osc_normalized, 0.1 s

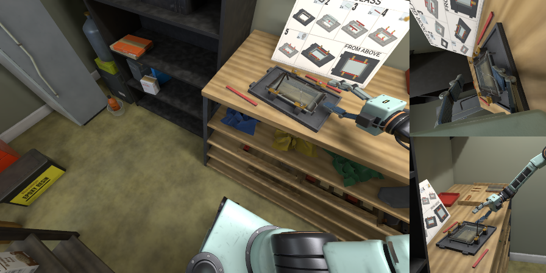R 593 -2 962, 60 72 -34, -9 -36 -93, 80. Base. Head 30 58. Camera -20 170 1392, 46 27 -85, 51 -86 0

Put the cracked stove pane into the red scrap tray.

[0.006, 0.023, -0.018, 0.000, 0.000, 0.000, -0.16, 0.000, 0.000, 0.000, 0.000, 0.000]
